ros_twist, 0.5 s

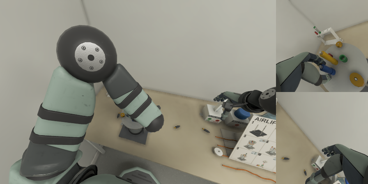R 455 -249 360, 1 0 -100, 100 0 1, 81, tips 13 -10 103, 18 89 104, 3 90 105, -11 90 102. L 385 123 223, 5 0 -100, -51 -86 -3, 29, tips 12 -19 104, 20 -61 106, 5 -60 105, -8 -33 55. Base. Camera 130 20 717, 66 19 -73, 28 -96 0

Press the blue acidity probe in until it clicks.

right_twist: {linear: {x: -0.001, y: 0.000, z: 0.000}, angular: {x: 0.00, y: 0.00, z: 0.00}}
right_gripper: {position: 0.081}
right_thumb: {thumb_x: 0.000, thumb_y: 0.000, thumb_z: 0.000}
right_index: {index_x: 0.000, index_y: 0.000, index_z: 0.000}
right_middle: {middle_x: 0.000, middle_y: 0.000, middle_z: 0.000}
right_ring: {ring_x: 0.000, ring_y: 0.000, ring_z: 0.000}
left_twist: {linear: {x: 0.015, y: 0.022, z: 0.073}, angular: {x: 0.00, y: 0.00, z: 0.00}}
left_gripper: {position: 0.030}
left_thumb: {thumb_x: 0.000, thumb_y: 0.000, thumb_z: 0.000}
left_index: {index_x: 0.000, index_y: 0.000, index_z: 0.000}
left_middle: {middle_x: 0.000, middle_y: 0.000, middle_z: 0.000}
left_ring: {ring_x: 0.000, ring_y: 0.000, ring_z: 0.000}
cmd_vel: {linear: {x: 0.000, y: 0.000}, angular: {z: 0.000}}
